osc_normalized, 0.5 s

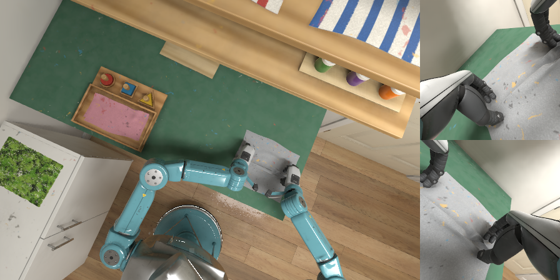R 619 -242 866, 1 0 -100, 100 -3 1, 26, tips 15 20 125, 21 60 126, 4 62 126. L 623 -52 865, 1 0 -100, -100 2 -1, 31, tips 15 -16 125, 21 -62 126, 4 -63 125. Base. Camera 514 69 1932, 10 4 -99, 41 -91 0

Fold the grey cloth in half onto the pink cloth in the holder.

[0.000, 0.000, 0.000, 0.000, 0.000, 0.000, 0.73, 0.000, 0.000, 0.000, 0.001, -0.063, -0.005, 0.000, -0.058, -0.001, 0.000, 0.000, 0.000, 0.000, 0.000, 0.000, 0.57, 0.000, 0.000, 0.000, 0.001, 0.031, 0.000, 0.000, 0.052, 0.001, 0.000, 0.000, 0.000]
